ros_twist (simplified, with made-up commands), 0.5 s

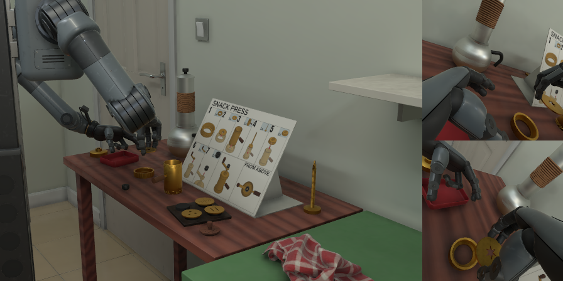R 333 70 103, 0 0 -100, 55 84 0, 51, tips 17 13 124, 27 80 125, 6 80 125, -13 41 61. L 281 209 72, 30 -83 -47, -94 -34 0, 90, tips 17 7 124, 28 -99 125, 6 -100 125, -13 -40 66. Base. Camera -4 -1684 616, 29 92 -27, 95 -30 0

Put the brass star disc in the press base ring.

right_twist: {linear: {x: -0.018, y: 0.036, z: -0.098}, angular: {x: 0.00, y: 0.00, z: 0.00}}
right_gripper: {position: 0.036}
right_thumb: {thumb_x: 0.000, thumb_y: 0.000, thumb_z: 0.000}
right_index: {index_x: 0.000, index_y: 0.000, index_z: 0.000}
right_middle: {middle_x: 0.000, middle_y: 0.000, middle_z: 0.000}
right_ring: {ring_x: 0.000, ring_y: 0.000, ring_z: 0.000}
left_twist: {linear: {x: 0.000, y: 0.000, z: 0.000}, angular: {x: 0.00, y: 0.00, z: 0.00}}
left_gripper: {position: 0.090}
left_thumb: {thumb_x: 0.000, thumb_y: 0.000, thumb_z: 0.000}
left_index: {index_x: 0.000, index_y: 0.000, index_z: 0.000}
left_middle: {middle_x: 0.000, middle_y: 0.000, middle_z: 0.000}
left_ring: {ring_x: 0.000, ring_y: 0.000, ring_z: 0.000}
cmd_vel: {linear: {x: 0.000, y: 0.000}, angular: {z: 0.000}}
